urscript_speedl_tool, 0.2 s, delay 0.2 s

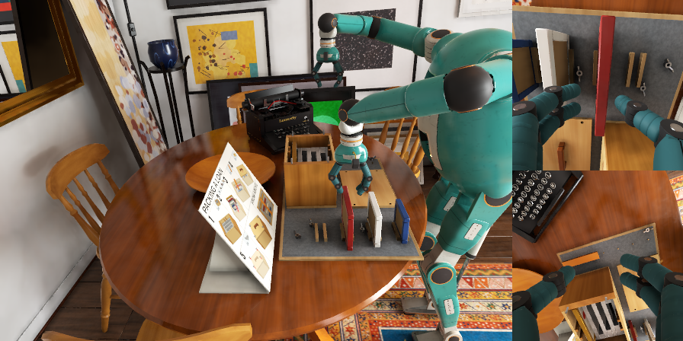R 260 397 1547, 1 100 1, 94 0 -35, 50, tips 0 -34 145, 12 33 147, -12 33 147. L 227 567 972, 0 100 0, -99 0 10, 38, tips 0 28 145, 12 -27 147, -12 -26 146. Base. Camera 736, -4 44 89, 100 9 0

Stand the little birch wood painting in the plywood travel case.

speedl(in_tool([0.000, 0.000, 0.000, 0.00, 0.00, 0.00]), a=5) # right
rq_move(154) # right
set_thumb([0.000, 0.000, 0.000]) # right
set_index([0.000, 0.000, 0.000]) # right
set_middle([0.000, 0.000, 0.000]) # right
speedl(in_tool([0.004, 0.004, 0.075, 0.00, 0.00, 0.00]), a=5) # left
rq_move(234) # left
set_thumb([0.000, -0.019, 0.000]) # left
set_index([0.000, 0.020, 0.001]) # left
set_middle([0.000, 0.017, 0.000]) # left
set_base([0.000, 0.000, 0.00])
